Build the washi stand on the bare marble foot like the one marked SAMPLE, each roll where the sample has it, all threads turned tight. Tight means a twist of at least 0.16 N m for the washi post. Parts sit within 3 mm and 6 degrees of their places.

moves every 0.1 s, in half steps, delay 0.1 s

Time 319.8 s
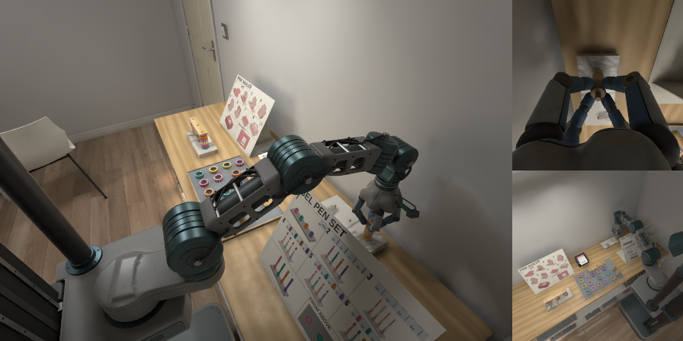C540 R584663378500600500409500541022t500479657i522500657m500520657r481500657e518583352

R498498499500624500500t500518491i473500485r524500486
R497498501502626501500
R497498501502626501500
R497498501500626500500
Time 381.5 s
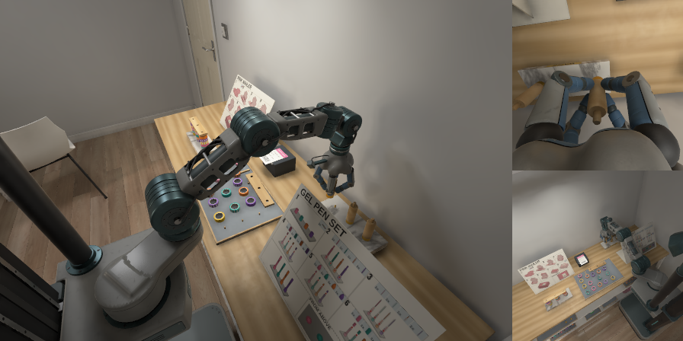C540 R562659412499600499539501592022t500479655i521500656m500519655r480500655e499582381

R516498500501494498500
R504498500i478499487m501480488r518499490
Ri478499487m501480488r518499490
Ri478499487m501480488r518499490
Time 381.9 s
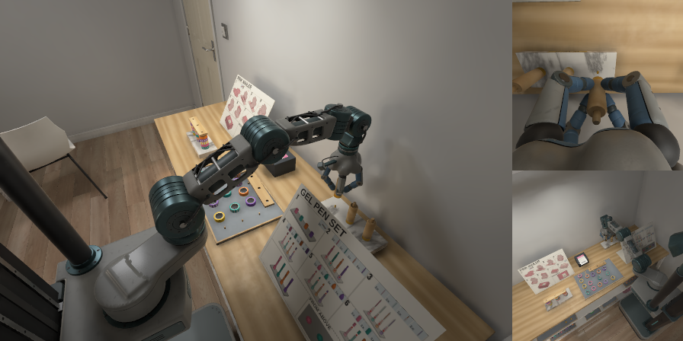C540 R567659412500600500532500595021t500479655i521500656m500519655r480500655e503586380

Ri478499487m501480488r518499490
Ri478499487m501480488r518499490
Ri478499487m501480488r518498490
Ri478498487m501480488r518498490
Ri478498487m501480488r518498490
Ri478498487m501480488r518498490
Ri478498487m501480488r518498490
Ri478498487m501480488r518498490
R500500500i478498487m501480488r518498490
R498504499i478498487m501480488r518498490
R498508499i478498487m501480488r518498490
R498512499i478498487m501480488r518498490
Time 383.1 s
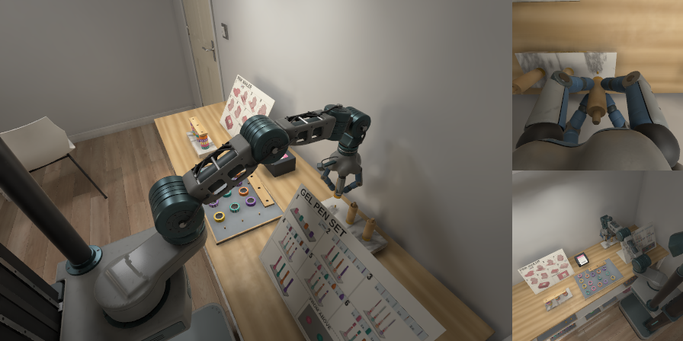C540 R567660412500600500532500595021t500479655i521500655m500519655r480500655e503585380

R499520497i478498487m501480488r518498490e498510503
R499530497i478498487m501480488r518498490e497514505
R499538502i478498487m501480488r518498490
R500540500i478498487m501480488r518498490
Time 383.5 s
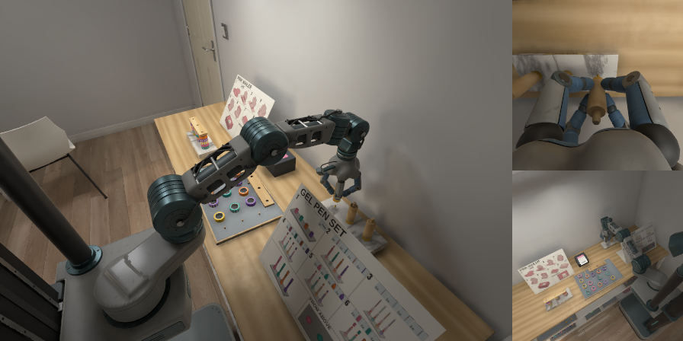C540 R567665412500600500532500595021t500479655i521500655m500519655r480500655e502587381

R500536500i478498487m501480488r518498490
R500526500i478498487m501480488r518498490
R500516500i478498487m501480488r518498490
R500510500i478498487m501480488r518498490
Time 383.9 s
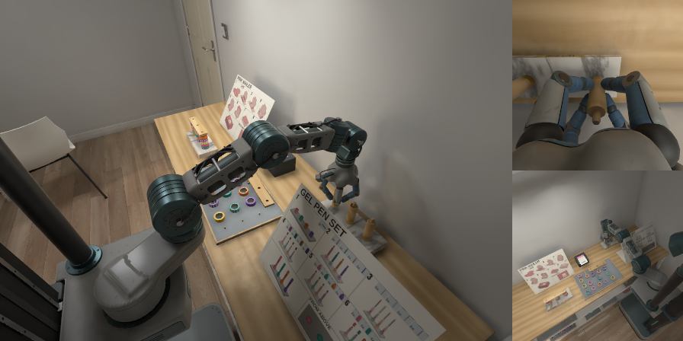C540 R567671412500600500532500595021t500479655i521500655m500519655r480500655e503590381

Ri478498487m501480488r518498490
Ri478498487m501480488r518497490
Ri478497487m501480489r518497490
Ri478497487m501480489r518497490
Ri478497487m501480488r518497490
Ri478497487m501480488r518497490
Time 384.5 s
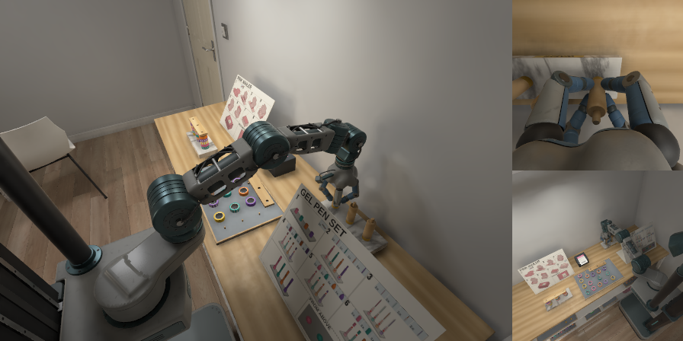C540 R567672412500600500532500595022t500479655i521500655m500519655r480500655e503590381

R498502499i478497487m501480488r518497490
Ri478497487m502480488r518497490
R499504497i478497487m502480489r518497490
Rt500506497i488498494m501490495r509498496
Rt500499500i499500500m500499500r499500500
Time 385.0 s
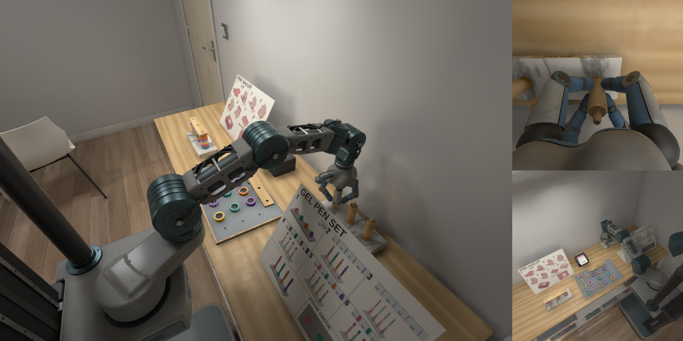C540 R566673412500600500532500595022t500479655i521500656m500519655r480500655e503590382

Rt500498500i502500500m500502500r498500500
R501502498500498500500t500496500i504500500m500504500r496500500
R501498498t500493501i507500500m500508500r493500501
R500490500t500493502i509500501m500510501r491500502
R500474500t500494502
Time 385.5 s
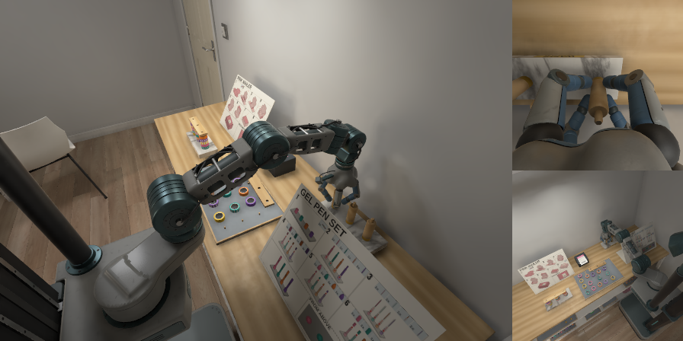C540 R567673412500600500531500595034t500473656i527500656m500526656r475500655e503590381

R499458502i504500501m500505501
R500454500m500502501r497500501
R500464500t500499500
R500482500t500512500i489500501m500490501r510500501
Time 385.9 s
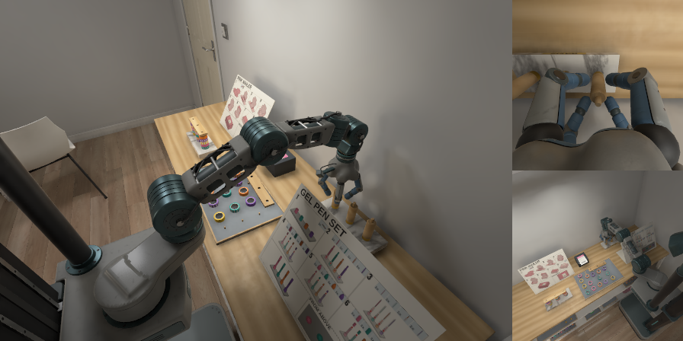C540 R567665412501600500531500595045t500468657i532500657m500532657r469500657e502587381

R500492500500502500500i489500500
R500498500500504500500t500512500i488500500m500488500r512500500
R500500500500506500500t500503499i495500498m500496498r505500498
R500502500500520500500t500508496i487500494m500488494r512500494
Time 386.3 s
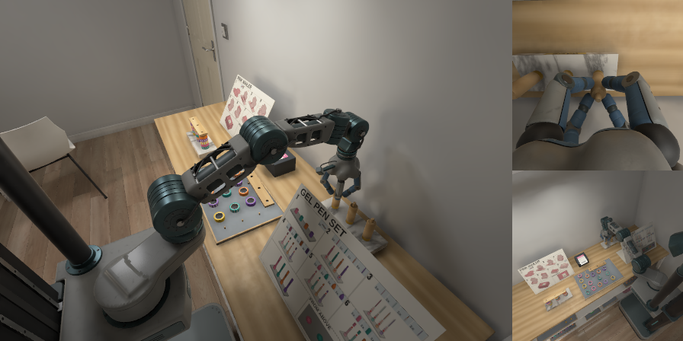C540 R566663412500600500533500594024t500479658i523500658m500523658r479500658e502586381

R500502500502544501500t500512493i480500489m500482490r517500490
R500500500502574501500m500483492r516500492
R502498501500602500500m500483492r516500492e497514505
R502498501500618500500t500513493i478500488m500481490r518500490
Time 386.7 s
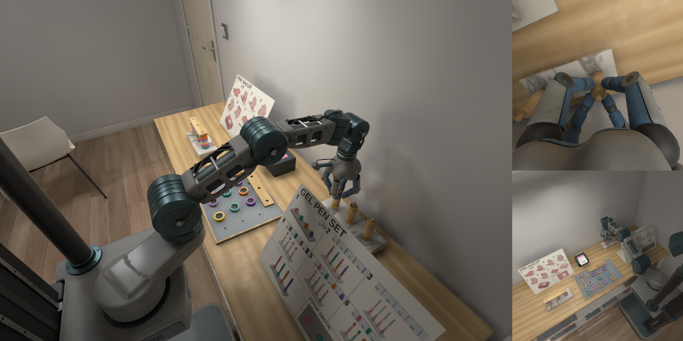C540 R566664412500600500559500581022t500480657i522500657m500521656r481500656e502587380

R502498501500624500500t500515492i476500486m500478488r520500488
R502498501501626498500i475500485m500477487r522500487
R502498501501626498500r521500488e494512506
R502498501501626498500i475500486
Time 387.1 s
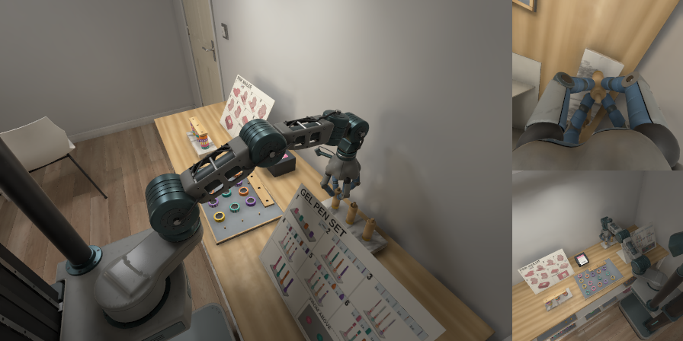C540 R566664412500600500600500496021t500480656i521500657m500521656r481500656e502589382

R503498502500626500500
R504498500500614500500
R504498500501592498500
R504498500501562498500
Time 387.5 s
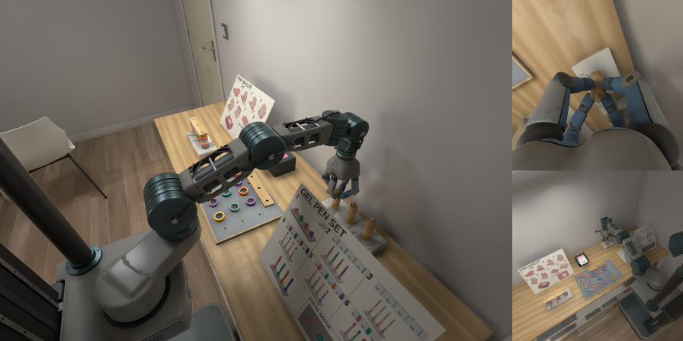C540 R566664412499600499570500429021t500480656i521500657m500521656r481500656e501591382

R504498500501530498500
hold
hold
R504496500500496500500t500512494i481499490m500483491r516499492
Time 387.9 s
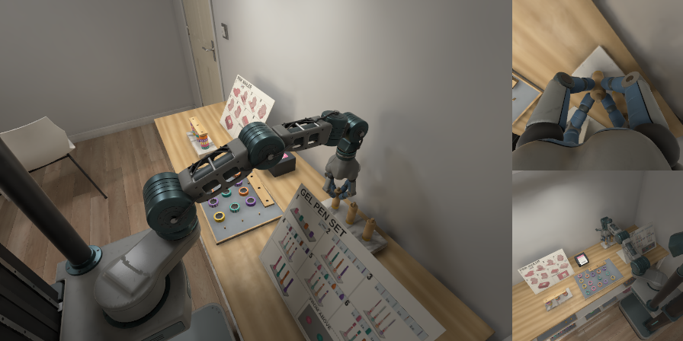C540 R566664412500600499547500412021t500480656i521500657m500521656r481500656e501591382

R504496500500488500500t500504498i493500497m500494497r506500497
R504496500501456498500t500499500i501500500m500501500r499500500e498498499
R503496499501420498500t500497500i503500500m500503500r497500500
R503498499500392500500t500495500i505500500m500505500r496500500
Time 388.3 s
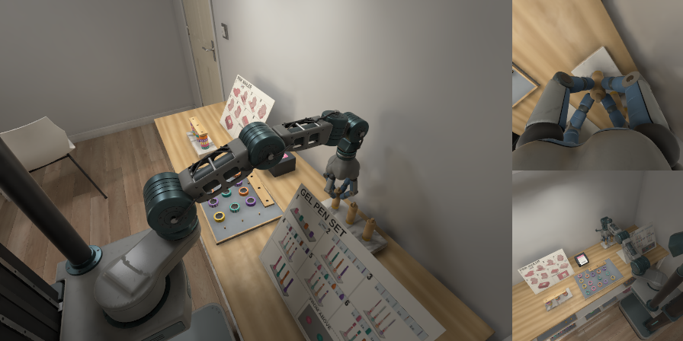C540 R566663412500600500564500423025t500479657i522500657m500522657r478500657e501591382

R504500498500380500500t500489500i510500500m500511500r490500500e505496496
R501500498500374500500t500489501m500508501r490500501
R500500500500374500500t500494501r493500501
R500500500500374500500
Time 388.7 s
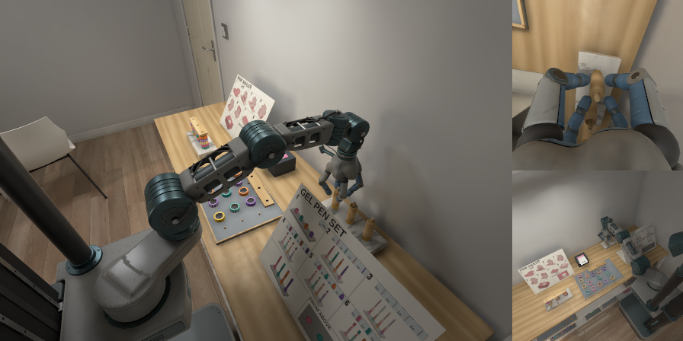C540 R566663412500600500600500498044t500468657i531500657m500531657r469500657e501590382

R500500500500376500500m500501500
R498498499500376500500m500501500e504494498
R497500501498374499500
R500502500498374499500
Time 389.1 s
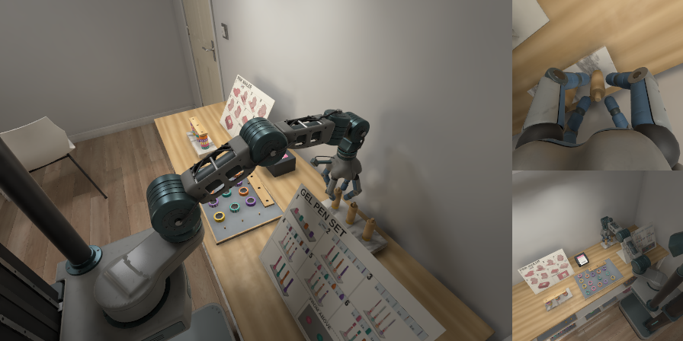C540 R566663412500600500564500576045t500468658i533500657m500532657r468500657e502587381

R500500500498374499500
R501498498500376500500
R500498500500376500500r499500500
R500500500500374500500e504498498
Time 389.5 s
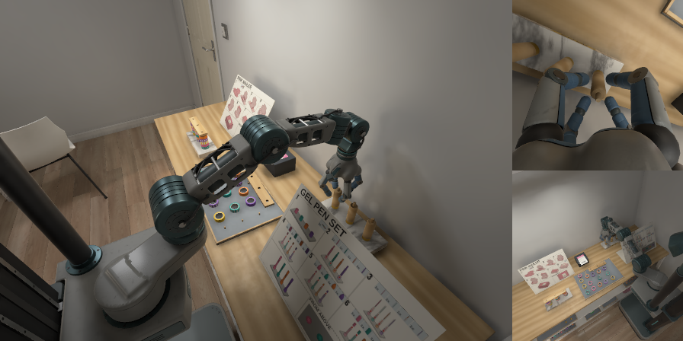C540 R566663412500600500481500598046t500468658i533500657m500532657r468500657e503585380

R500500500498374499500
R500500500498376499500
R500500500500376500500
R501500498500384500500
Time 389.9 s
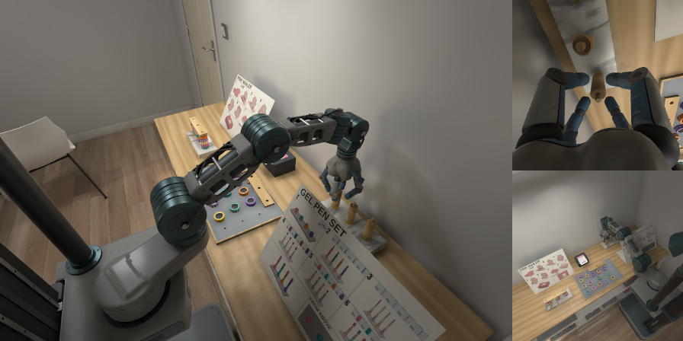C540 R566663412500600500411500546046t500468658i533500657m500532657r467500658e504584379

R500500500500400500500t500506500i495500501m500494500r506500500
R499500502500440500500t500512500i489500501m500488500r512500500
Rt500513500i489500500m500488500r512500500
R500500500500502500500t500506500i491500500r509500500
